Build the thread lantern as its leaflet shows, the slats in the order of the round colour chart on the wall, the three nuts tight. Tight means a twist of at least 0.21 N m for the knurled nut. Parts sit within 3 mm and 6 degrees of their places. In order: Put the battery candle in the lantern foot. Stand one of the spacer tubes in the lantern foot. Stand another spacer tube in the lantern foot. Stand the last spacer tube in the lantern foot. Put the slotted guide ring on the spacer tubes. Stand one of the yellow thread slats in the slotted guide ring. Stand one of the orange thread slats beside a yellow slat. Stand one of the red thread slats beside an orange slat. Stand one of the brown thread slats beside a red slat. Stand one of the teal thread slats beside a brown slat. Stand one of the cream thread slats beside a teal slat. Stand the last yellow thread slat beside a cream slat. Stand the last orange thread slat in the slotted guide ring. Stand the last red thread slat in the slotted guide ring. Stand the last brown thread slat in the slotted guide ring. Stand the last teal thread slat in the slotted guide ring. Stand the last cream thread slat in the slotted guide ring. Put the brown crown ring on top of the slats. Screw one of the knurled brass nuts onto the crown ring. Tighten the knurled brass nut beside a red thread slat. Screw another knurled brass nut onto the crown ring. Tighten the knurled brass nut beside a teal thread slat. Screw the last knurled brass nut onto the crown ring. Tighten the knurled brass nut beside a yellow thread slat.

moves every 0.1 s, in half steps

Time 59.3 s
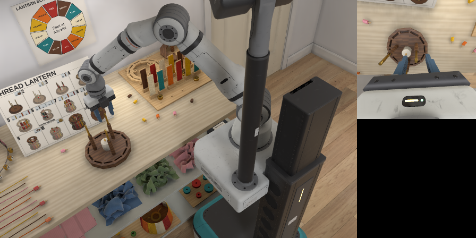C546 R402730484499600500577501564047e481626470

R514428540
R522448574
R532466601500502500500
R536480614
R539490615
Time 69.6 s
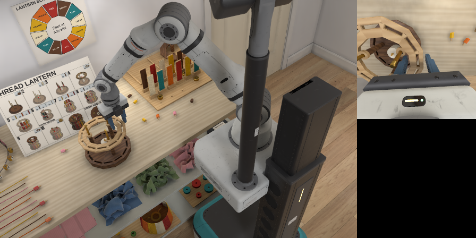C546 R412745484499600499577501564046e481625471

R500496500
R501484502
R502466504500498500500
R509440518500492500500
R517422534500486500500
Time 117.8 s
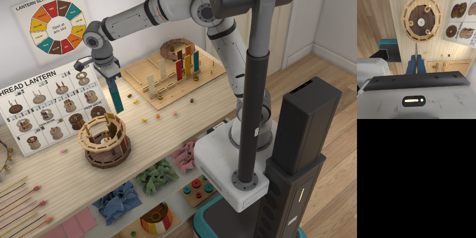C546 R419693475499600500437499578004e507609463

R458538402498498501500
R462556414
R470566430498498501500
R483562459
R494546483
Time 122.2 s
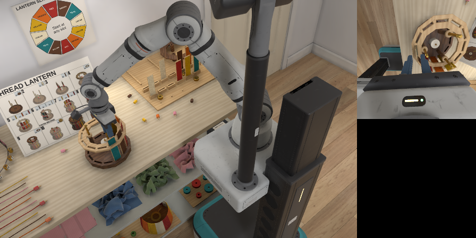C546 R411725456498600499436500577021e490618458

R518454552
R526472581
R535484603499502498500
R538492613
R538498613502502499500
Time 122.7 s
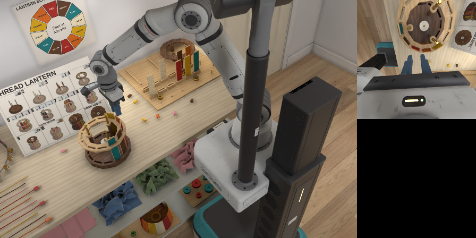C546 R418719479499600498437501577021e497614465

R538500613502502499500
R540500612
R538500613502504499500
R537500611
R537500611
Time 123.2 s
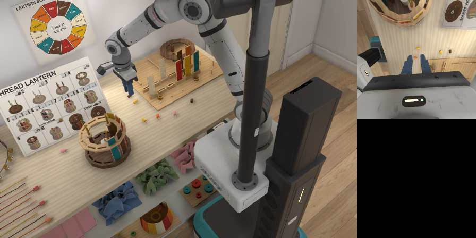C546 R427719507499600499438500579021e501613475

R538500613502502499500
R538502613
R538504613502502499500
R537508611502504499500
R536516610
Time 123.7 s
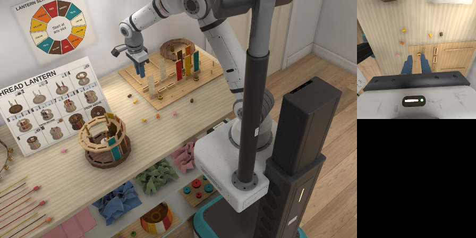C546 R437721535499600499440500580021e503616487

R534530601
R527540578
R515540546
R506530517
R502516504
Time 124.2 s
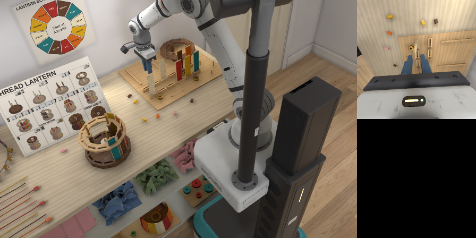C546 R441729549499600500440500580021e501621497

hold
hold
R499498498
R499500498500500500505
R499510498
R499524498
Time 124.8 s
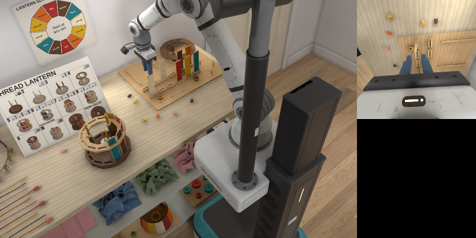C546 R441730549499600500440500580026e500621497

R499536498
R500542500
R502538499
R502530499
R502516499
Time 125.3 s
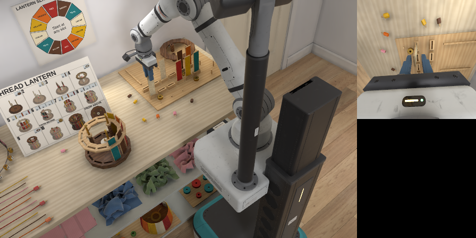C546 R441739549499600500440500580026e498624500

hold
R500500500
hold
hold
R500500500500500500474
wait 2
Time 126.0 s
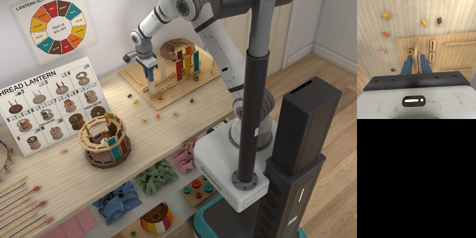C546 R442740549499600500440500580018e497625500

hold
hold
hold
R500490500
R500472500
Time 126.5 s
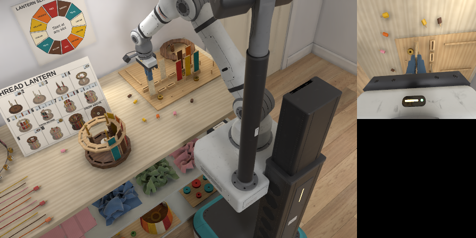C546 R441739549499600500440500580004e497625500

R500444500
R500414500
R498390496500502500500
R494380489
R489384474500506500500
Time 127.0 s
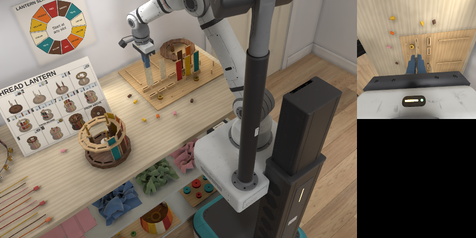C546 R441718548499600500441499581004e504618493

R481394456500510500500
R473408435500514500500
R466424416499516498500
R459440404497516499500
R456454397498516501500
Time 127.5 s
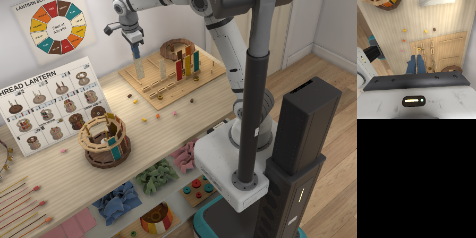C546 R434696531500600500451500587004e509612482

R454468393498516501500
R455478391500516500500
R452488390500516500500
R453492387500514500500
R453496387498514501500
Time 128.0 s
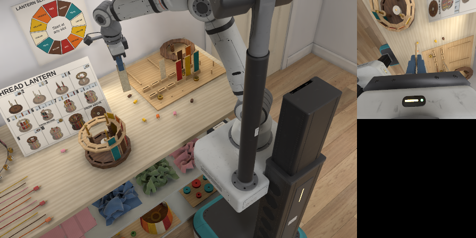C546 R423691504500600501463499593004e507610472

R453498387498514501500
R452502390498514501500
R451504388498512501500
R451510388498514501500
R454512389500514500500
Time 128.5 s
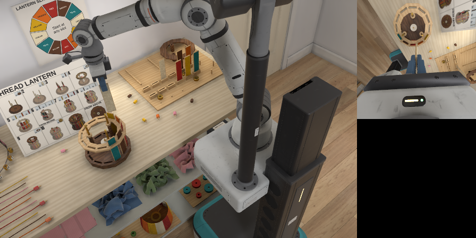C546 R411691476499600500474500597004e501612464

R455522391500514500500
R454532393498510501500
R461550412498508501500
R475566443
R490568472
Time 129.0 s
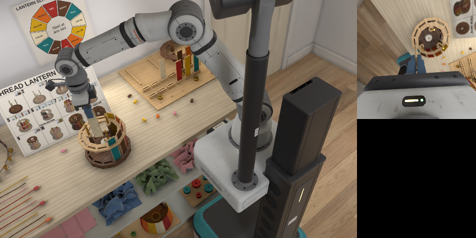C546 R401701452500600500483500598004e491618456

R497558490
R499538498
hold
hold
hold
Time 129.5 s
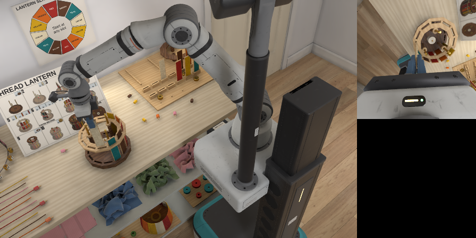C546 R401710451500600500483500598004e488619455

hold
R502506499
R502514499
R502520499
R500524500
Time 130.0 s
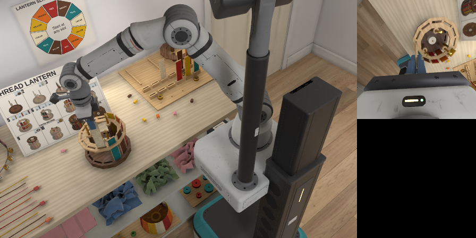C546 R401712451499600500483500598004e488620455

R502536499
R500552500
R500570500
R500580500
R503578501
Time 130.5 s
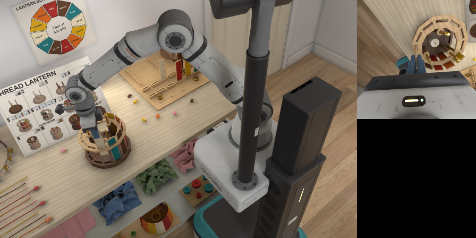C546 R401726451500600500483500598004e483623455

R500566500
R500548500
R500534500
R502524499
R502520499
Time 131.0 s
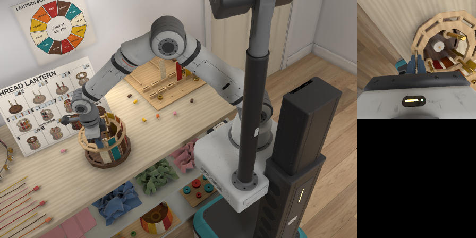C546 R401738451500600500483500598004e478627455

R500512500
hold
R500502500
hold
hold
R500502500500500500522
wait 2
